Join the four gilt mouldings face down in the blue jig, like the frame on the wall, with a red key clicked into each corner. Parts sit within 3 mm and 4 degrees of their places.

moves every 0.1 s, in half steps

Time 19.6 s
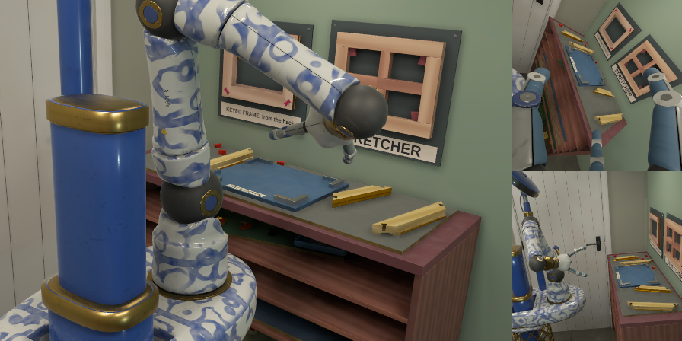C518 R535557500490530595596478517142t500418647i571541647m429541647e472508468

hold
B502503499
B507511497
B514521493
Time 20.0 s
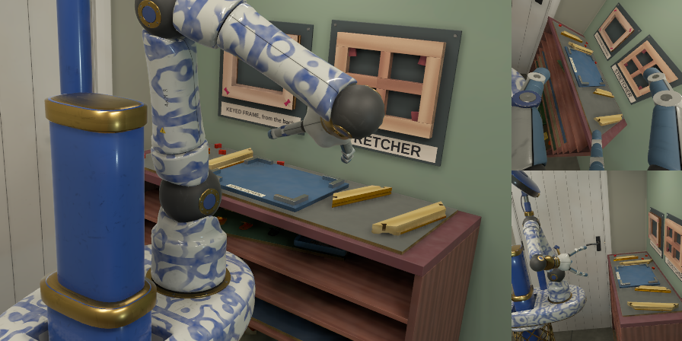C518 R534557502491529595596478516142t500418647i571541647m429541647e471508471

B521531490
B527540488
B531546486
B533550484
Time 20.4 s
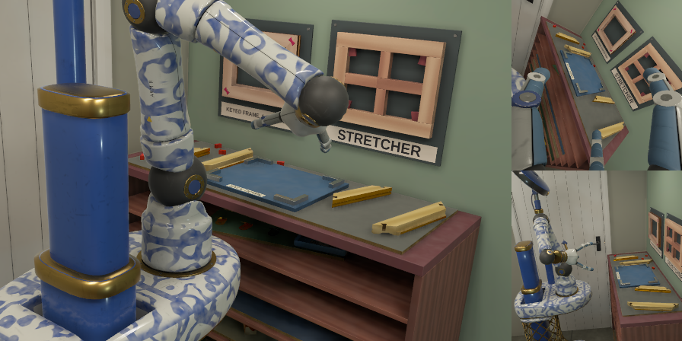C518 R526557520495530595597478512142t500418647i571541647m429541647e462508489

B534551484
B534550484
B532547485
B528542487
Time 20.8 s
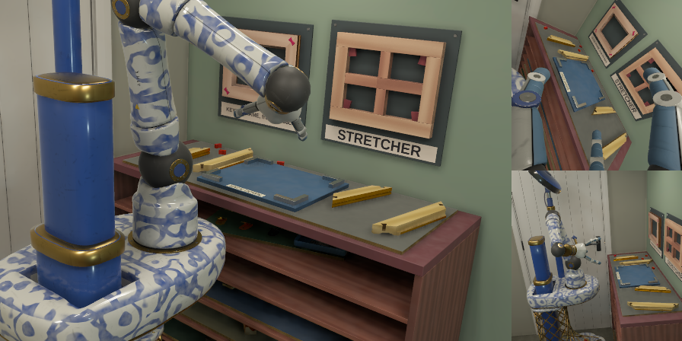C518 R517557542499530595597478508142t500418647i571541647m429541647e452508514

B523534490
B517526492
B511516495
hold
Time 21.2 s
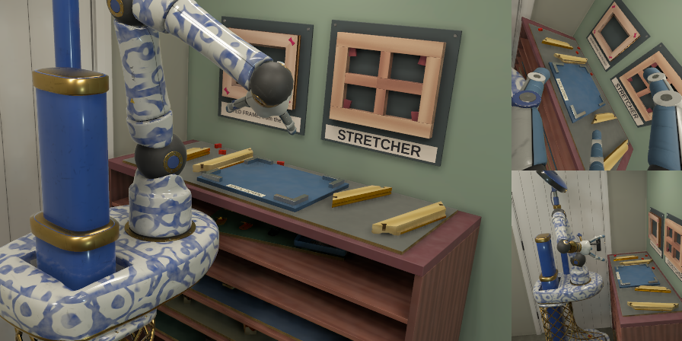C518 R513557552501530595597478506142t500418647i571541647m429541647e447508528

hold
hold
hold
hold
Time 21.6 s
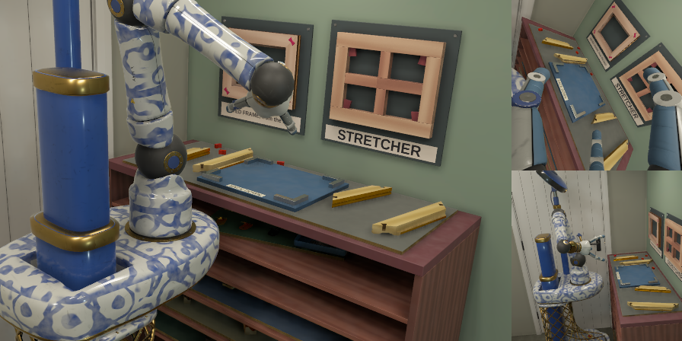C518 R513557551501530596597478506142t500418647i571541647m429541647e447508528

hold
hold
hold
R499500504498498499500t500506500i495497500m505497500
R494500511494496500500t500512500i490494500m510494500
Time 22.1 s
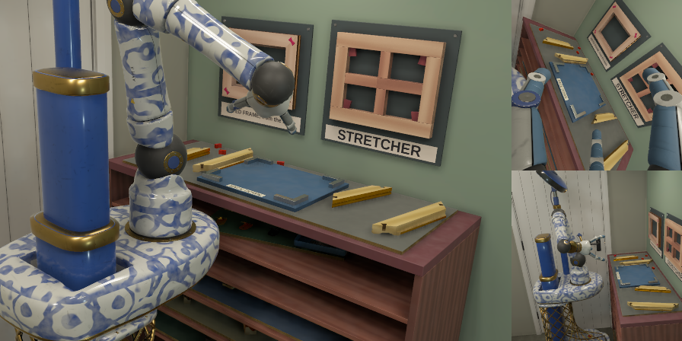C518 R513557552500531595597478507141t500421647i568539647m432539647e446508528

R487502527487488500500i490494500m510494500
R479504546478480497500t500509499i491495499m509495499
R472508569468470494500t500506500i491495500m509495500
R462514586461460492500t500505500i490495500m510495500
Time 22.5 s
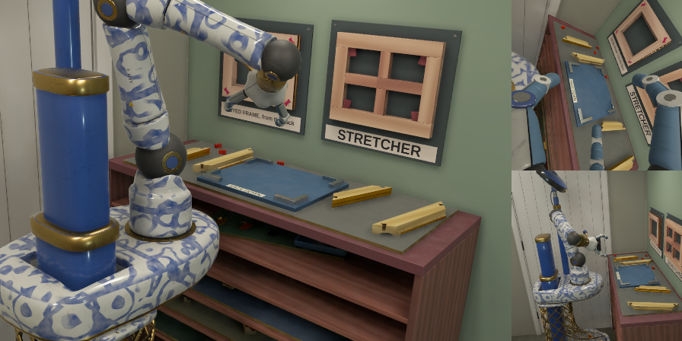C518 R507559564484549586593479529114t500433647i556532647m444532647e441509527

R456520597459456489500t500506500i490494500m510494500
R454524603461452485500t500507500i490494500m510494500
R452528604462450481500t500508500i490494500m510494500
R451532606464450480500t500508500i490494500m510494500
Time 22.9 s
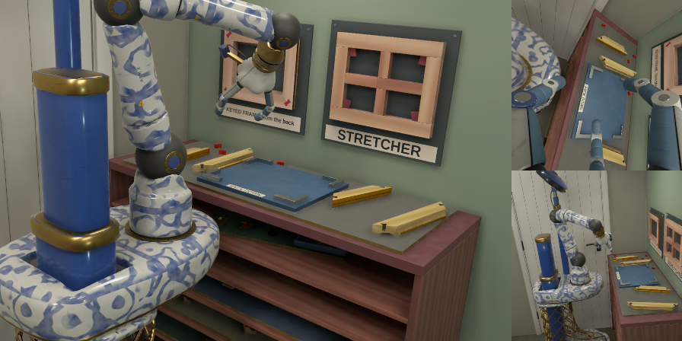C518 R497565586466575556573484567090t500442647i544525647m456525647e440509527

R451534606469448479500t500508500i496498500m504498500
R451536606472446476500t500508500i496498500m504498500
R450538604476446476500t500509500
R449540606480444477500t500504500i499499500m501499500
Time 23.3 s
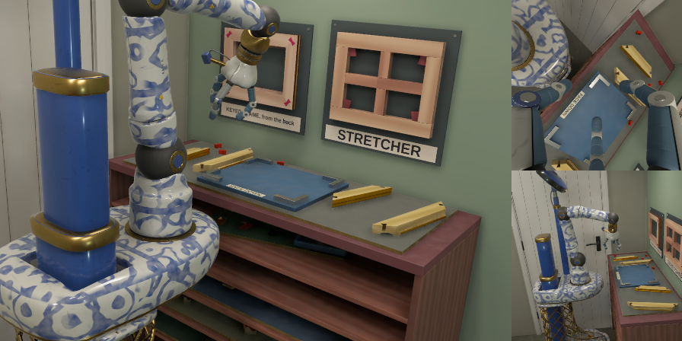C518 R486574608464591523537491593077t500452647i539523647m461523647e450506536

R449542606485442476500t500507499i487492497m513492497
R449544606489442475500t500502500i499499500m501499500
R447546605493442477500t500507499i492496499m508496499
R447548605495442477500t500501500i505503501m495503501
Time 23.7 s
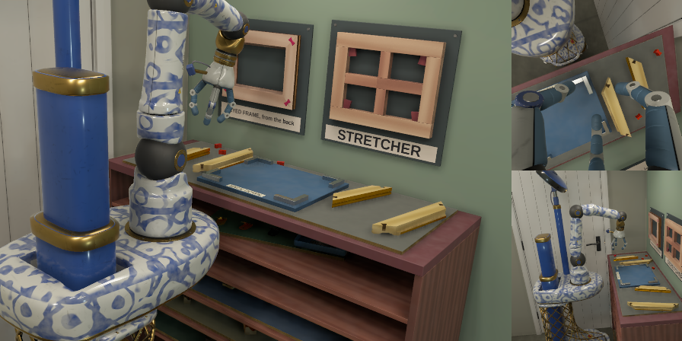C518 R475584631477597500492498600064t500457646i533519646m467519646e460505554

R448550603498442480500
R447552601502440482500
R449554601505440485500
R449554601506440487500
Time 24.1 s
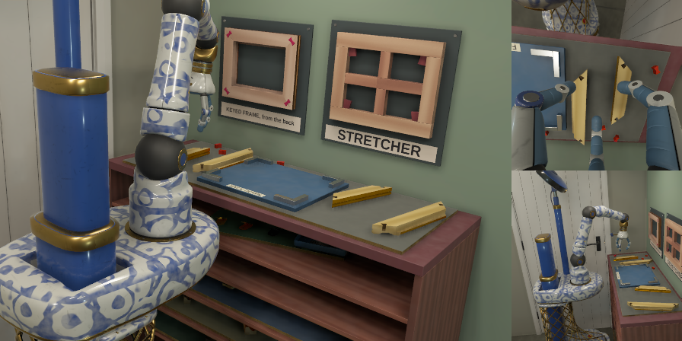C518 R464595653492599493449502586071t500457646i537522647m463522647e464510576

R452554598510442489500
R454550590511446491500
R462542572510456495500
R474534555509468499500
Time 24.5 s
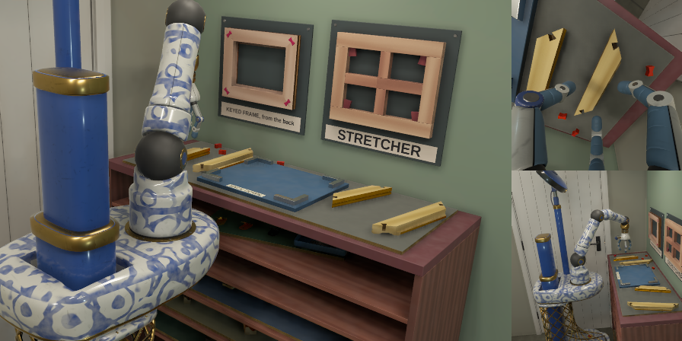C518 R455605671500600498421501561071t500457646i537522647m462522647e464519594

R485522533506480500500
R493510515504490499500
R498502506
hold
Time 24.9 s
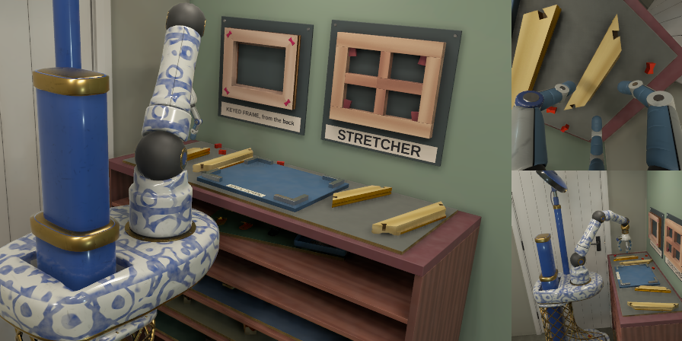C518 R454607675500600500417500556071t500457646i537522647m462522647e463521597

hold
hold
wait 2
R499510496
R499520489
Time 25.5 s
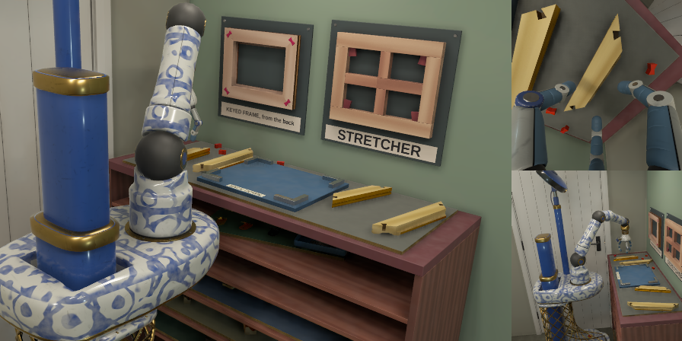C518 R454609674500600500417500556071t500457646i537522647m462522647e463521597

R500530487500502500500
R502536488
R501538492
R499534496t500502500i498499500m502499500
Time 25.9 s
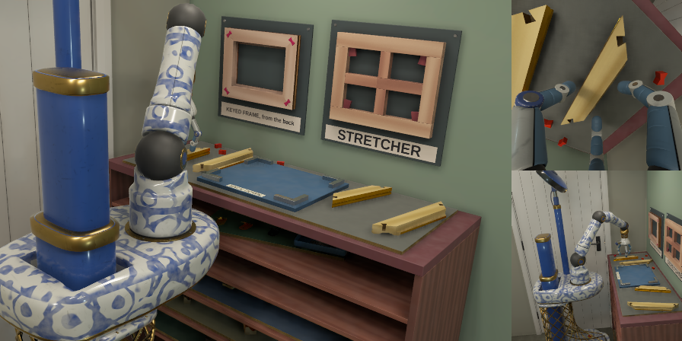C518 R454617672500600500418500557071t500457646i537522647m462522647e464522598

R500530500i496498500m504498500
R500524500t500508499i490494498m510494498
R500516500t500504500i497498500m503498500
R500508500t500508500i494497500m506497500
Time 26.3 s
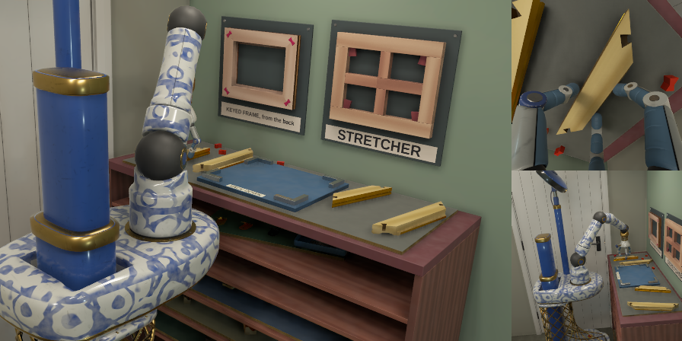C518 R454622672500600500418500557057t500462646i531518646m469518646e464523599

Rt500510501i492495501m508495501
Rt500511501i490494501m510494501
Rt500502499i497498499m503498499
Rt500509496i490493495m510493495
